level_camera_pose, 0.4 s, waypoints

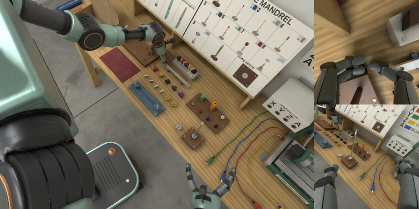R 209 733 115, 34 36 87, 90 -38 -19, 126, tips 0 -75 146, 12 74 147, -12 74 147. L 67 919 748, 20 95 23, 26 17 -95, 6, tips 0 12 129, 12 -11 131, -12 -11 130. Base. Camera 927, 4 90 44, 100 -4 0
R552683279534536587590462481126t500500500i500500500m500500500 L517730437520595523526517405006t500500500i500500500m500500500 B500500500

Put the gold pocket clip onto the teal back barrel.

R552683279534536587590461481126 L517731438520595522527517405006
